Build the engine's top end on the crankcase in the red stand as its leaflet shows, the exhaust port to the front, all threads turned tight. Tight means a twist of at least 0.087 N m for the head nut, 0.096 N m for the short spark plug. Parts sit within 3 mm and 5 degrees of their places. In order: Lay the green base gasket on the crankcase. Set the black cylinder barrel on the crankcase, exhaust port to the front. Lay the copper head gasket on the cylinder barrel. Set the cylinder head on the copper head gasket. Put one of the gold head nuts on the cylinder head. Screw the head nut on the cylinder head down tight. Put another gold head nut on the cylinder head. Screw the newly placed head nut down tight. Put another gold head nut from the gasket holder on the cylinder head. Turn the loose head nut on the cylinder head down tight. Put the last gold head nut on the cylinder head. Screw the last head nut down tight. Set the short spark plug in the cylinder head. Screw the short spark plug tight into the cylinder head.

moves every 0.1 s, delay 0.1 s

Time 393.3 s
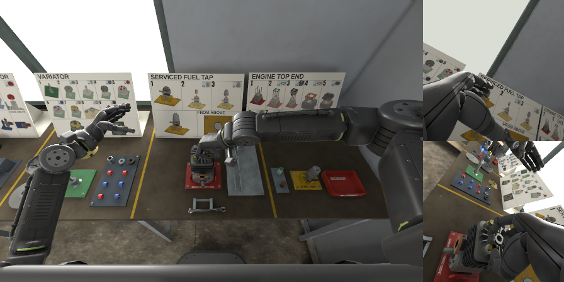C553 R498623325500600500409500541000t509532590i522545592m505537558r492534553l482534547e591561302 L436595343590522538535517408081t513510603i518411604m503411605r489410602l476412586e404614234 E500553

Rr500500501
Rt504506497
Rt504506496i496494496m500500501
Rt505507496
hold
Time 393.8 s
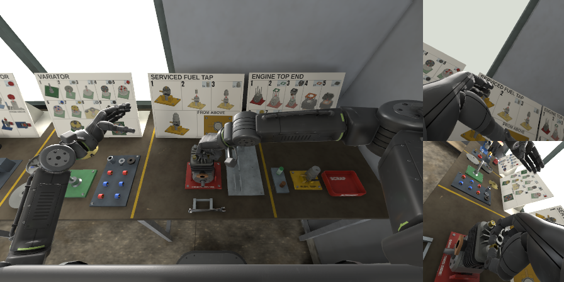C553 R498623325500600500409500541000t515530590i517547593m505537559r492534554l483534548e591562302 L436595343590522538535517408081t513510603i518411604m503411605r489410602l476412586e404614234 E500553

Rt503508496
hold
Rt498498500i499501500
Rt498495500i499504500
Rt498494500i499505500
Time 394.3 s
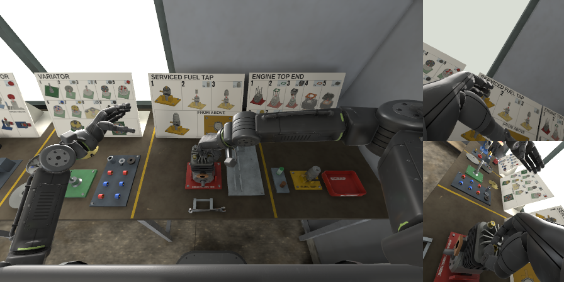C553 R498623325500600500409500541000t519531590i515548593m505537559r492534554l483534548e591562302 L436595343590522538535517408081t513510603i518411604m503411605r489410602l476412586e404614234 E500553

Rt496496500i502504500
Rt493499500i506501500
Rt490501500i509498500
Rt491503500i507497500
Rt496504500i502495499
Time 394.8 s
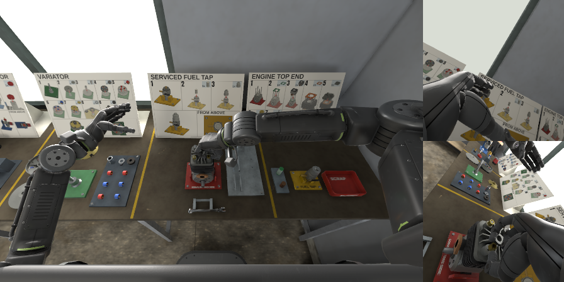C553 R498623325500600500409500541004t508527590i523551593m505537559r492534554l483534548e591561302 L436595343590522538535517408081t513510603i518411604m503411605r489410602l476412586e404614234 E500553

Rt502507499i497492498
Rt507509497i495490496
Rt508507498
Ri496494497
Ri496494496
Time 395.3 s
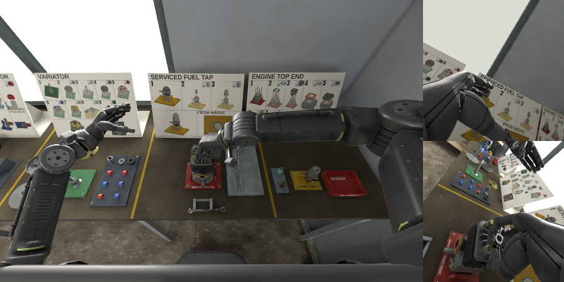C553 R498623325500600500409500541000t511531590i522545592m505537559r492534554l483534548e591561302 L436595343590522538535517408081t513510603i518411604m503411605r489410602l476412586e404614234 E500553

Rt504506497
Rt504506496
Rt504507496i496494496
Rt505507496
Ri496494496
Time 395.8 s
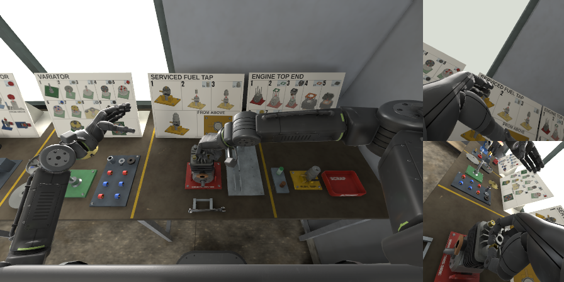C553 R498623325500600500409500541000t515531590i519547593m505537559r492534554l483534548e591562302 L436595343590522538535517408081t513510603i518411604m503411605r489410602l476412586e404614234 E500553

hold
Rt500499499i498501499
Rt498495500i499503500
Rt498494500i499506500
Rt497496500i501504500
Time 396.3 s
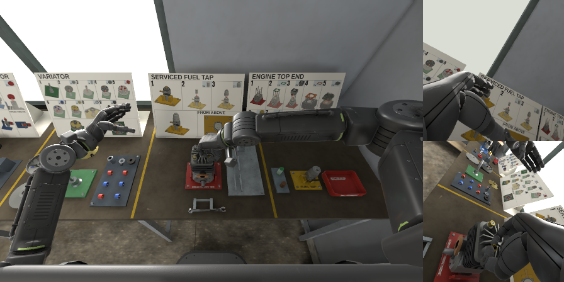C553 R498623325500600500409500541004t517527590i515550593m505537559r492534554l483534548e591562302 L436595343590522538535517408081t513510603i518411604m503411605r489410602l476412586e404614234 E500553

Rt495499500i505502500
Rt491500500i508499500
Rt490502500i508497500
Rt494504500i504496499
Rt500506499i499493498
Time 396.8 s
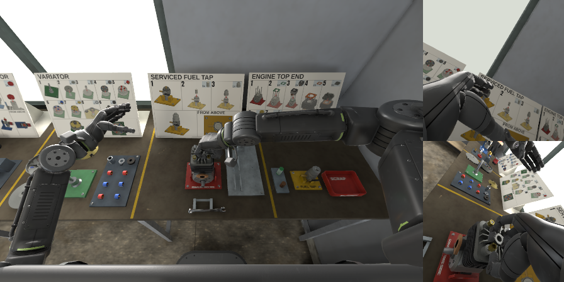C553 R498623325500600500409500541003t507528590i524550592m505537559r492534554l483534548e591561302 L436595343590522538535517408081t513510603i518411604m503411605r489410602l476412586e404614234 E500553

Rt505509498i495491497
Rt507509497i495491496
Rt506506498i496493497
Rt506506498
Rt505506497
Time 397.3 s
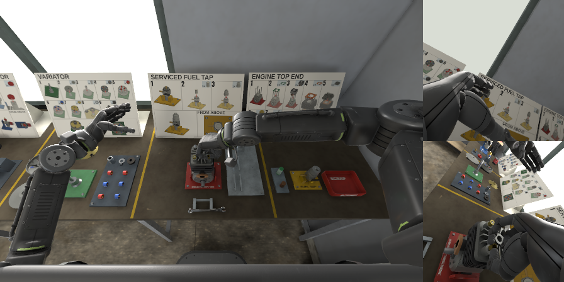C553 R498623325500600500409500541000t511531590i521545592m505537559r492534554l483534548e591562302 L436595343590522538535517408081t513510603i518411604m503411605r489410602l476412586e404614234 E500553

Rt505506497i497494496
Rt505507496i497494496
Rt505507496i497494496
Ri497493496
Rt504508495
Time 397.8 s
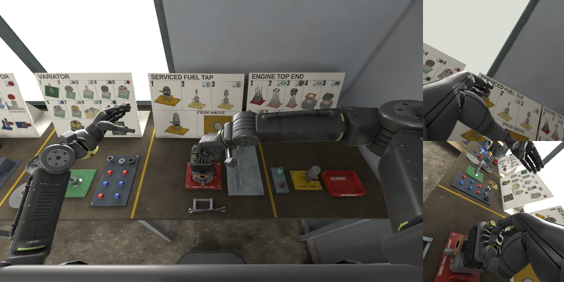C553 R498623325500600500409500541000t515530591i519547593m505537559r492534554l483534548e591562302 L436595343590522538535517408081t513510603i518411604m503411605r489410602l476412586e404614234 E500553

hold
Rt499498499i498502499
Rt498495500i498505500
Ri499505500
Rt496497500i503503500
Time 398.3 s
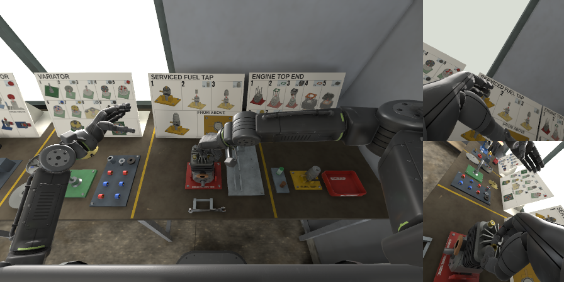C553 R498623325500600500409500541005t517527590i515551593m505537559r492534554l483534548e591562302 L436595343590522538535517408081t513510603i518411604m503411605r489410602l476412586e404614234 E500553

Rt493499500i507500500
Rt490502500i509498500
Rt492503500i506496500
Rt497505500i501495499
Rt503508498i496492497
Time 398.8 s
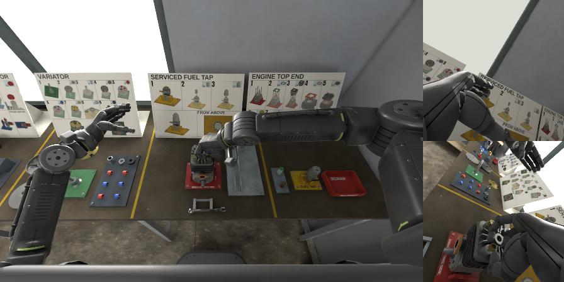C553 R498623325500600500409500541001t507529590i524548592m505537559r492534554l483534548e591561302 L436595343590522538535517408081t513510603i518411604m503411605r489410602l476412586e404614234 E500553

Rt506509497i494491496
Rt507506498i496493497
hold
Rt506506497
Ri497494496
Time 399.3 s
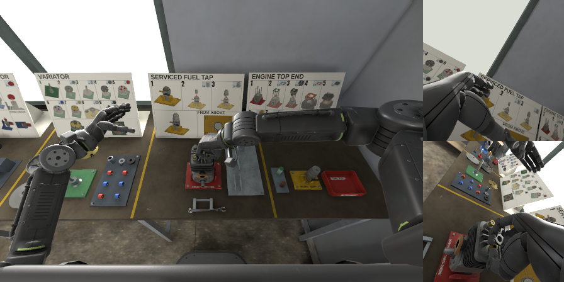C553 R498623325500600500409500541000t512531590i521545592m505537559r492534554l483534548e591562302 L436595343590522538535517408081t513510603i518411604m503411605r489410602l476412586e404614234 E500553

Rt505506496i496494496
Rt505507496
hold
Rt504508495
hold
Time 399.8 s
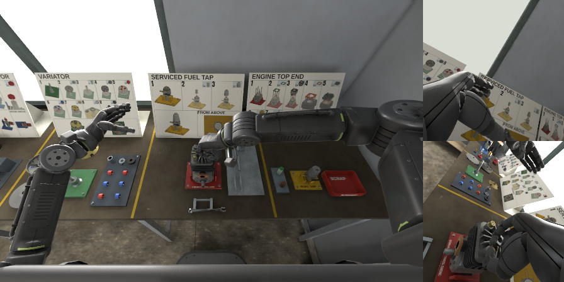C553 R498623325500600500409500541000t516530591i517547593m505537559r492534554l483534548e591562302 L436595343590522538535517408081t513510603i518411604m503411605r489410602l476412586e404614234 E500553

Rt500499499i498501499
R502500500t499496500i498504500
Rt499495500i498505500
Rt497496500i501504500
Rt494499500i505501500
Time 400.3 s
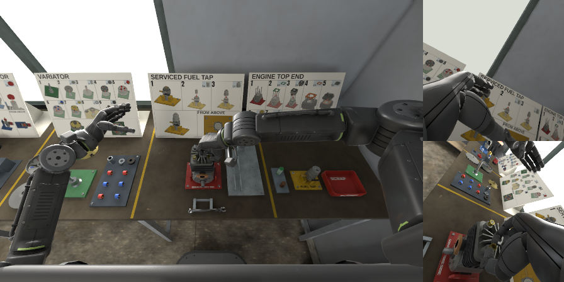C553 R498623325500600500409500541005t518527590i515551593m505537559r492534554l483534548e591562302 L436595343590522538535517408081t513510603i518411604m503411605r489410602l476412586e404614234 E500553

Rt490501500i508498500
Rt490503500i507497500
Rt495504500i503496499
Rt501507499i498493498
Rt506509498i495491497
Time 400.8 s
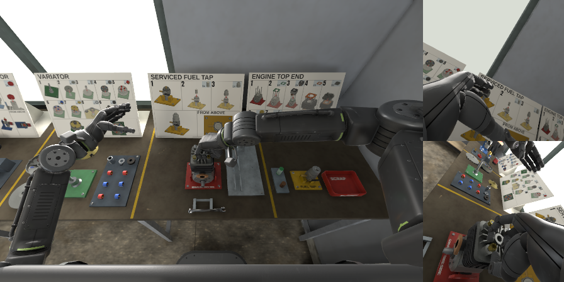C553 R498623325500600500409500541001t506529590i524549592m505537559r492534554l483534548e591562302 L436595343590522538535517408081t513510603i518411604m503411605r489410602l476412586e404614234 E500553

Rt507509497i495491496
Rt506506498i496493497
Rt507506497
hold
Rt506507496i497493495
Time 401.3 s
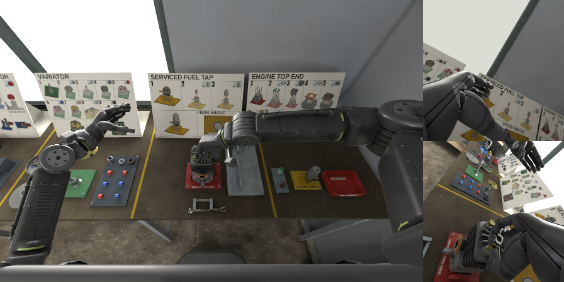C553 R498623325500600500409500541000t511531591i521546593m505537559r492534554l483534548e591561302 L436595343590522538535517408081t513510603i518411604m503411605r489410602l476412586e404614234 E500553

Rt506507495
Ri497493495
hold
Rt504508496
hold
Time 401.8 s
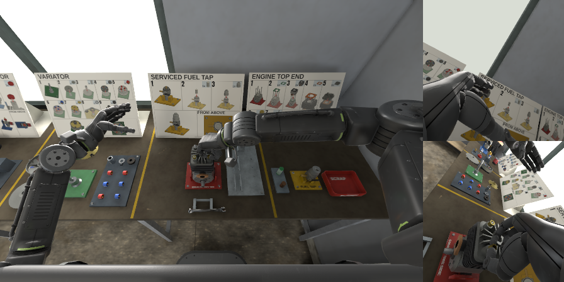C553 R498623325500600500409500541000t515530590i517548593m505537559r492534554l483534548e591562302 L436595343590522538535517408081t513510603i518411604m503411605r489410602l476412586e404614234 E500553

Rt502498500i499502500
Rt501496500i498505500
Ri499505500
Rt496498500i503502500
Rt492500500i507499500
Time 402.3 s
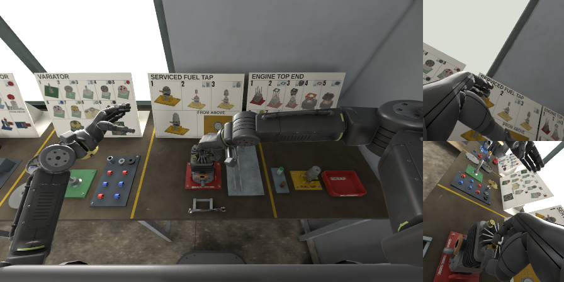C553 R498623325500600500409500541006t516526590i516553593m505537559r492534554l483534548e591562302 L436595343590522538535517408081t513510603i518411604m503411605r489410602l476412586e404614234 E500553

Rt490502500i509497500
Rt493503499i505496499
Rt499506499i501494498
Rt504508498i496492497
Rt507510497i495491496
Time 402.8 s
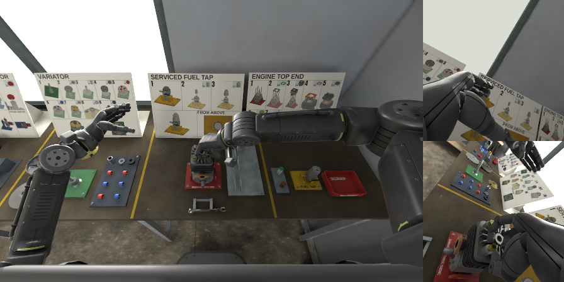C553 R498623325500600500409500541000t507530589i523547591m505537559r492534554l483534548e591562302 L436595343590522538535517408081t513510603i518411604m503411605r489410602l476412586e404614234 E500553

Rt507506498
Ri496494497
Rt507506497
hold
Rt506507496
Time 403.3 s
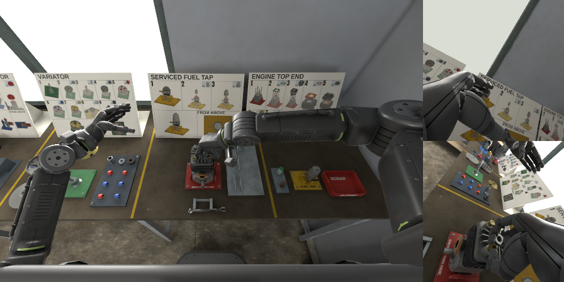C553 R498623325500600500409500541000t511530591i520546592m505537559r492534554l483534548e591561302 L436595343590522538535517408081t513510603i518411604m503411605r489410602l476412586e404614234 E500553

Rt506508496i497493496
hold
Rt505508495
hold
Rt501499499i497501499
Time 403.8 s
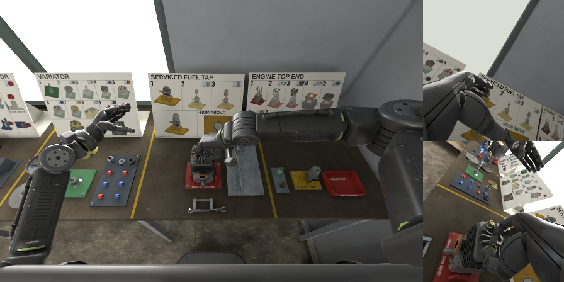C553 R498623325500600500409500541000t515530590i518547593m505537559r492534554l483534548e591562301 L436595343590522538535517408081t513510603i518411604m503411605r489410602l476412586e404614234 E500553

Rt502497499i497504499
Rt501496500i497505500
R501500499t498497500i501503500
Rt494499500i506501500
Rt491501500i509498500
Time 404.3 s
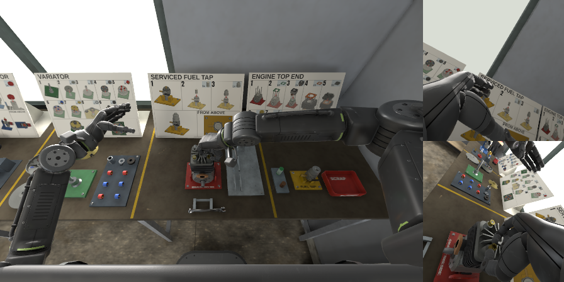C553 R498623325500600500409500541007t515526590i516552592m505537559r492534554l483534548e591562302 L436595343590522538535517408081t513510603i518411604m503411605r489410602l476412586e404614234 E500553

Rt491503500i507497500
Rt496505500i503495500
Rt502508499i498493498
Rt506509497i494490496
Rt507507498
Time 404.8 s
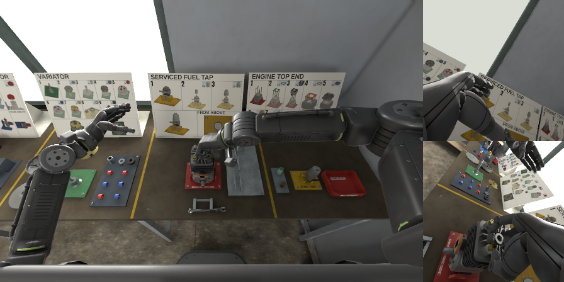C553 R498623325500600500409500541000t508532590i523546591m505537559r492534554l483534548e591562302 L436595343590522538535517408081t513510603i518411604m503411605r489410602l476412586e404614234 E500553

hold
Rt506506497
Rt506507496i497493496
Rt505507496
hold
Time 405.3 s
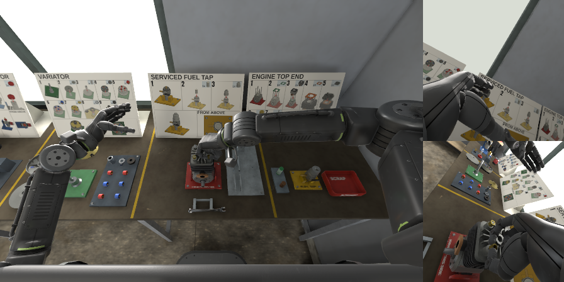C553 R498623325500600500409500541000t513530591i519547593m505537559r492534554l483534548e591562302 L436595343590522538535517408081t513510603i518411604m503411605r489410602l476412586e404614234 E500553

Rt504508495
Rt504508495i498492495
Rt504509495
Rt501500499i498500499
Rt499497499i500503499
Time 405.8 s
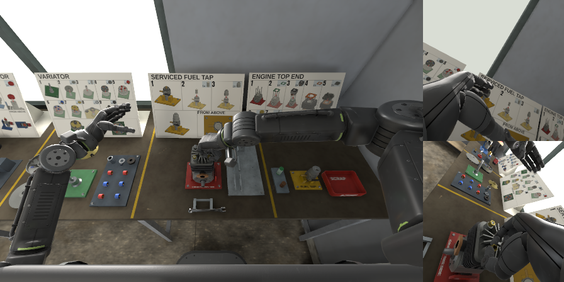C553 R498623325500600500409500541000t518530590i515548593m505537559r492534554l483534548e591562302 L436595343590522538535517408081t513510603i518411604m503411605r489410602l476412586e404614234 E500553

Rt499496499i500505499
Rt498497500i501504500
Rt495499500i504502500
Rt491500500i507499500
Rt490502500i508497500
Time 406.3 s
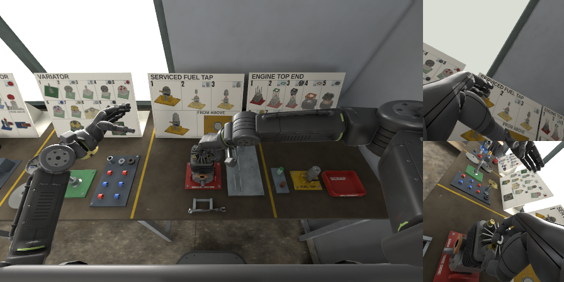C553 R498623325500600500409500541006t512526590i519552592m505537559r492534554l483534548e591562302 L436595343590522538535517408081t513510603i518411604m503411605r489410602l476412586e404614234 E500553

Rt494504500i505496500
Rt500506499i500493499
Rt505509498i495491497
Rt506509497i494490496
Rt507506498i496494497
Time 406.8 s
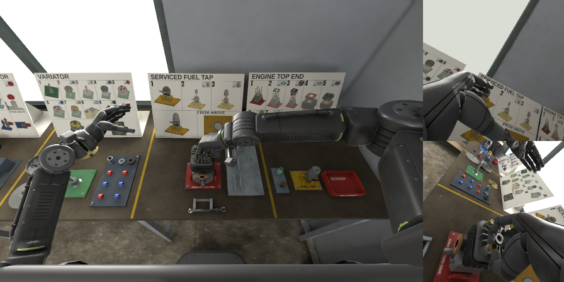C553 R498623325500600500409500541000t508531590i521546592m505537559r492534554l483534548e591562302 L436595343590522538535517408081t513510603i518411604m503411605r489410602l476412586e404614234 E500553

hold
hold
Rt506507496i497493496
Rt506507496
hold
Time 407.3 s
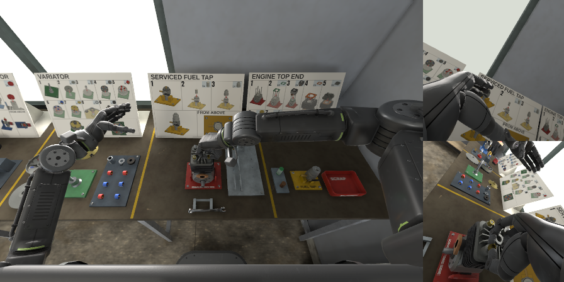C553 R498623325500600500409500541000t512530591i520547593m505537559r492534554l483534548e591562301 L436595343590522538535517408081t513510603i518411604m503411605r489410602l476412586e404614234 E500553

Rt505508495i498492495
hold
hold
Rt501498500i497502500
Rt501496500i497505500
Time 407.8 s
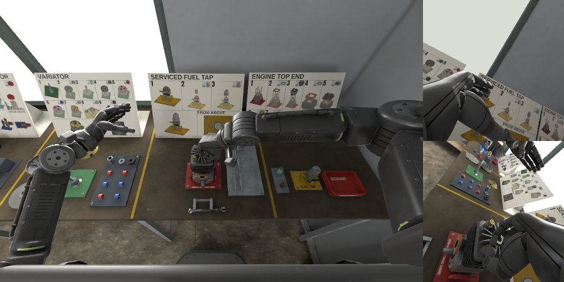C553 R498623325500600500409500541000t516530590i517548593m505537559r492534554l483534548e591562301 L436595343590522538535517408081t513510603i518411604m503411605r489410602l476412586e404614233 E500553

hold
Rt497498500i502503500
Rt493500500i507500500
Rt490502500i509497500
Rt493503499i507496499
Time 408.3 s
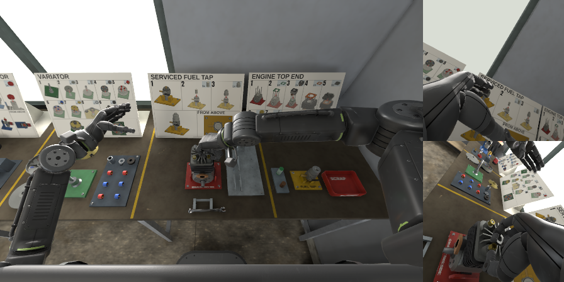C553 R498623325500600500409500541006t512527590i520552593m505537559r492534554l483534548e591562301 L436595343590522538535517408081t513510603i518411604m503411605r489410602l476412586e404614234 E500553

Rt498505499i502495498
Rt504507498i497492497
Rt506509498i494490497
Rt507506498
Rt506506498i496494497
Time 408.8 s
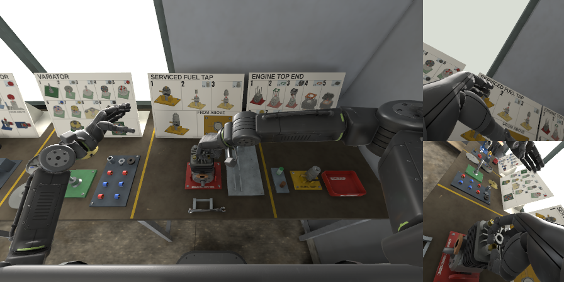C553 R498623325500600500409500541000t509531590i522545592m505537559r492534554l483534548e591562302 L436595343590522538535517408081t513510603i518411604m503411605r489410602l476412586e404614234 E500553

Rt506506497
hold
Rt505507496
Ri497494496
Rt505507496i496494496
hold
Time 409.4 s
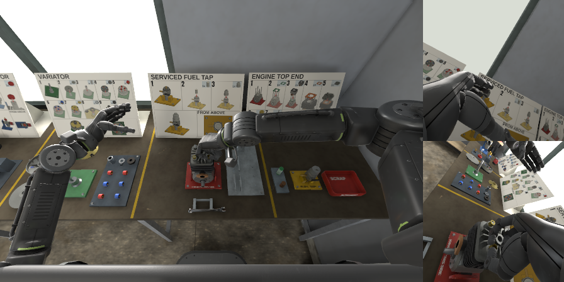C553 R498623325500600500409500541000t514531590i520546593m505537559r492534554l483534548e591562302 L436595343590522538535517408081t513510603i518411604m503411605r489410602l476412586e404614234 E500553

hold
Rt500499499i499501499
Rt498495500i499504500
Ri499506500
Rt496496500i501504500
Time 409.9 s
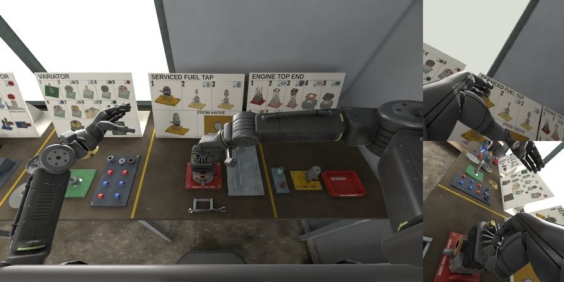C553 R498623325500600500409500541003t518528590i515550592m505537559r492534554l483534548e591562302 L436595343590522538535517408081t513510603i518411604m503411605r489410602l476412586e404614234 E500553

Rt494499500i505501500
Rt491501500i508498500
Rt491503500i508497500
Rt495504500i504496499
Rt501506499i499493498
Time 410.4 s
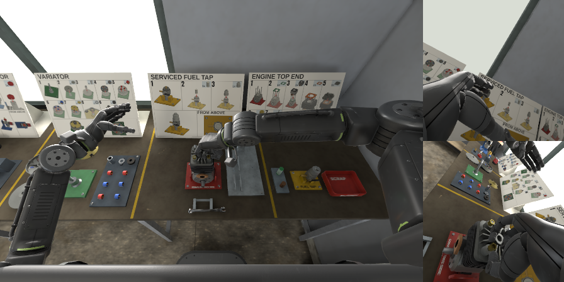C553 R498623325500600500409500541003t507528590i524550592m505537559r492534554l483534548e591562302 L436595343590522538535517408081t513510603i518411604m503411605r489410602l476412586e404614234 E500553

Rt506509498i495491497
Rt507509497i495491496
Rt507506498i496494497
hold
Rt505506497
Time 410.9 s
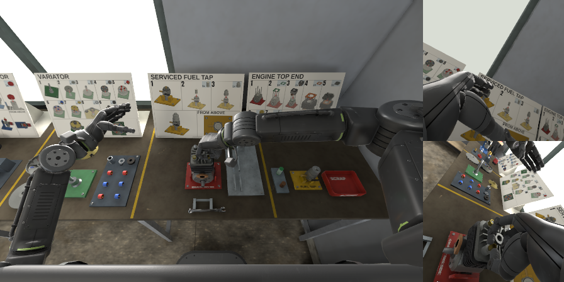C553 R498623325500600500409500541000t510532590i522545592m505537559r492534554l483534548e591562302 L436595343590522538535517408081t513510603i518411604m503411605r489410602l476412586e404614234 E500553

Rt504506496i496494496
Rt504506496
Rt505507496
Ri498493496
hold
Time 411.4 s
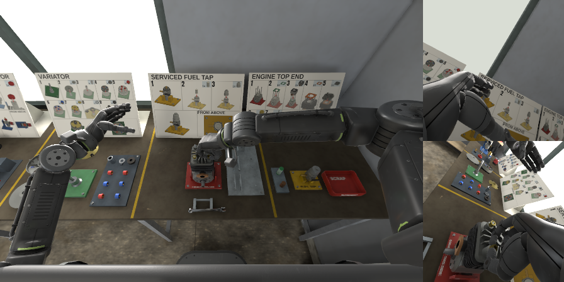C553 R498623325500600500409500541000t515530591i518547593m505537559r492534554l483534548e591562302 L436595343590522538535517408081t513510603i518411604m503411605r489410602l476412586e404614234 E500553

Rt502508496
Rt498497500i499503500
Rt498494500i499505500
Rt497494500i500505500
Rt495497500i504503500
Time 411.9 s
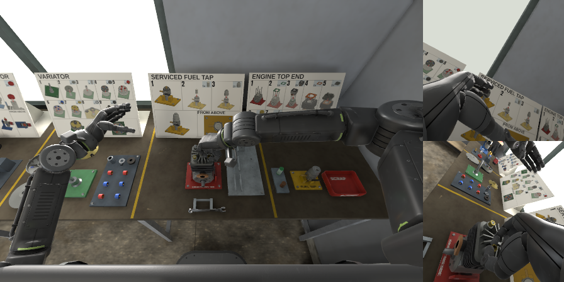C553 R498623325500600500409500541002t518529590i515550593m505537559r492534554l483534548e591562302 L436595343590522538535517408081t513510603i518411604m503411605r489410602l476412586e404614234 E500553

Rt491500500i507500500
Rt490502500i509497500
Rt493503500i505496500
Rt499506499i501494498
Rt504508498i496492497
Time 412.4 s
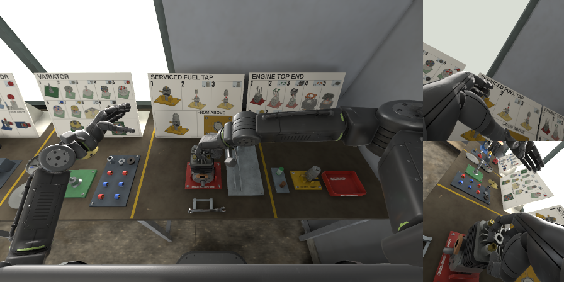C553 R498623325500600500409500541002t507528590i524549593m505537559r492534554l483534548e591562302 L436595343590522538535517408081t513510603i518411604m503411605r489410602l476412586e404614234 E500553

Rt507510497i495490496
Rt507506498i496493497
hold
Rt506506497i496494496
hold
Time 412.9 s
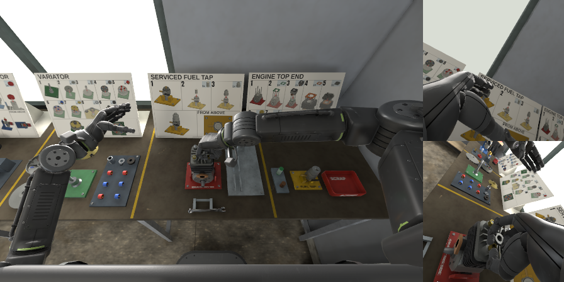C553 R498623325500600500409500541000t512531590i522544592m505537559r492534554l483534548e591562302 L436595343590522538535517408081t513510603i518411604m503411605r489410602l476412586e404614234 E500553

Rt504506496i495495496
Rt504506496
Rt504507496
Rt504508496
hold
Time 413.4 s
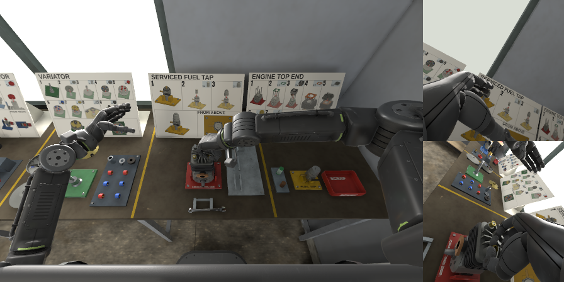C553 R498623325500600500409500541000t516530590i517547593m505537559r492534554l483534548e591562302 L436595343590522538535517408081t513510603i518411604m503411605r489410602l476412586e405614234 E500553

Rt499498500i499502500
Rt498495500i499505500
Rt497494500
Rt496496500i502503500
Rt493499500i506501500
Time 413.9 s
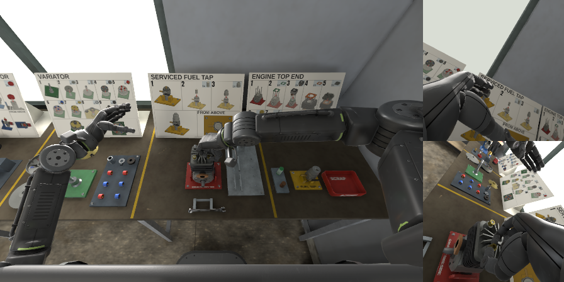C553 R498623325500600500409500541005t517527590i515552592m505537559r492534554l483534548e591562302 L436595343590522538535517408081t513510603i518411604m503411605r489410602l476412586e404614234 E500553

R500500498t490501500i508498500
Rt491503500i507497500
Rt496504499i502495499
Rt502507499i497493498
Rt506509497i494490496
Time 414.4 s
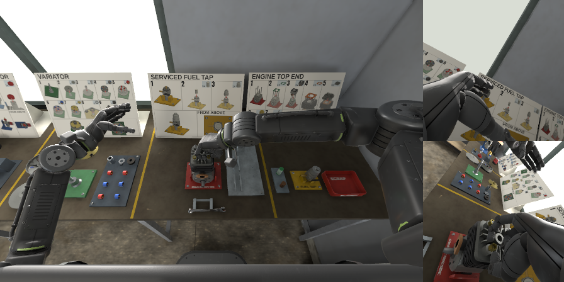C553 R498623325500600500409500541002t506529590i524549592m505537559r492534554l483534548e591562302 L436595343590522538535517408081t513510603i518411604m503411605r489410602l476412586e404614234 E500553

Rt508507498
Ri497494497
hold
Rt504506497i497494496
Rt504506497
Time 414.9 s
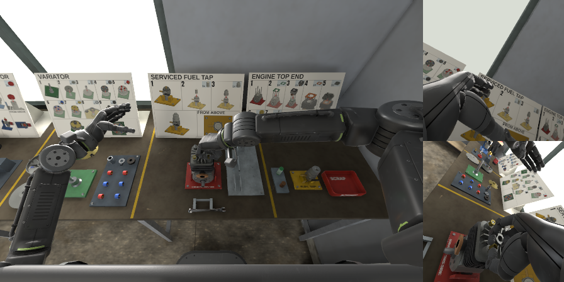C553 R498623325500600500409500541000t512531590i521545592m505537559r492534554l483534548e591562302 L436595343590522538535517408081t513510603i518411604m503411605r489410602l476412586e404614234 E500553

Rt505507496
Ri497493496
hold
Rt503508496
Rt499499499i499501499
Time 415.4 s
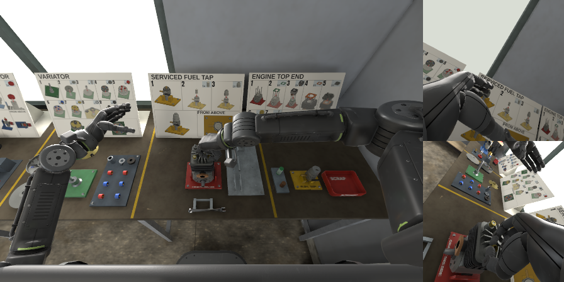C553 R498623325500600500409500541000t517530590i516547593m505537559r492534554l483534548e591562302 L436595343590522538535517408081t513510603i518411604m503411605r489410602l476412586e404614234 E500553

Rt498496500i499503500
Rt498494500i499505500
Rt498496500i501504500
Rt495498500i505502500
Rt491501500i508499500
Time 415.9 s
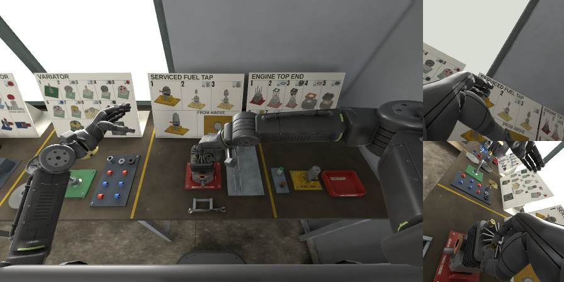C553 R498624325500600500409500541006t517526590i516552593m505537559r492534554l483534548e591562301 L436595343590522538535517408081t513510603i518411604m503411605r489410602l476412586e404614234 E500553

Rt490503500i508497500
Rt494504500i504496499
Rt500506499i499494498
Rt505508498i495491497
Rt507509497i495491496
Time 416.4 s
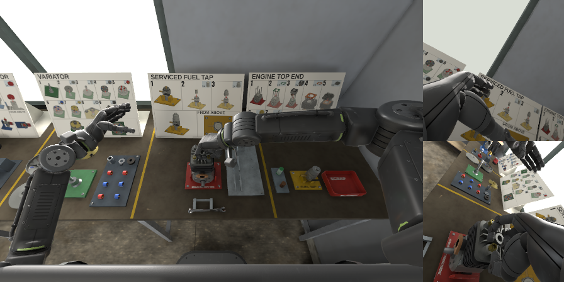C553 R498623325500600500409500541000t507530590i523548592m505537559r492534554l483534548e591562302 L436595343590522538535517408081t513510603i518411604m503411605r489410602l476412586e404614234 E500553

Rt507506498i497493497
Ri497494497
Rt505506497i496495497
Ri496495496
Rt505506496
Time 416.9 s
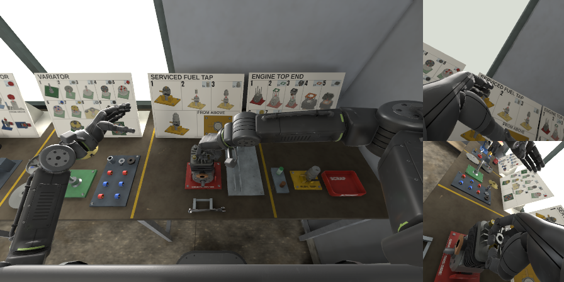C553 R498623325500600500409500541000t513531591i520546592m505537559r492534554l483534548e591562302 L436595343590522538535517408081t513510603i518411604m503411605r489410602l476412586e404614234 E500553

Ri498494496
Rt504507496
Rt503508496i498494496
hold
Rt499497500i498503500
